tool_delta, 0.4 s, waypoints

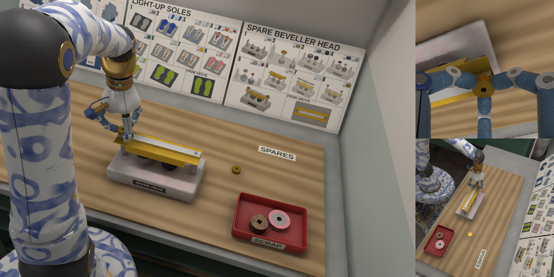R -146 586 630, 0 100 0, -44 0 90, 20, tips 0 -19 131, 15 9 132, -16 9 132. Base. Camera 721, 9 67 73, 99 -13 0

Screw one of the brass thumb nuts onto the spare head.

R501498501501500611485t500505497i493494495m508493495 B500500500
